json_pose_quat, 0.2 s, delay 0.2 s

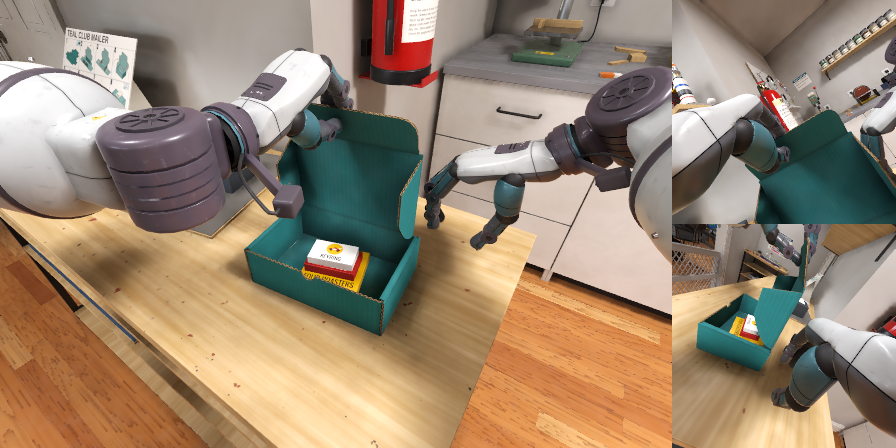R 764 -167 87, -8 20 -98, 13 97 19, 50, tips 21 23 153, 30 93 155, 6 93 154. L 703 14 253, 78 0 -63, -63 1 -78, 0, tips 22 -55 149, 30 -72 155, 6 -71 156. Base. Camera 299 -212 441, 68 39 -62, 47 -88 -3
{"right": {"position": [0.764, -0.167, 0.087], "rotation": [0.044, -0.059, -0.992, -0.099], "gripper": 0.050, "thumb": [0.021, 0.023, 0.153], "index": [0.030, 0.093, 0.155], "middle": [0.006, 0.093, 0.154]}, "left": {"position": [0.703, 0.014, 0.253], "rotation": [0.305, -0.635, 0.641, -0.305], "gripper": 0.000, "thumb": [0.022, -0.055, 0.149], "index": [0.030, -0.072, 0.155], "middle": [0.006, -0.071, 0.156]}, "base": [0.000, 0.000, 0.000]}

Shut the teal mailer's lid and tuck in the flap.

{"right": {"position": [0.766, -0.167, 0.086], "rotation": [0.045, -0.059, -0.992, -0.099], "index": [0.029, 0.093, 0.155]}, "left": {"position": [0.704, 0.014, 0.219], "rotation": [0.420, -0.566, 0.571, -0.421], "thumb": [0.024, -0.070, 0.143], "index": [0.029, -0.057, 0.148], "middle": [0.007, -0.058, 0.150]}}
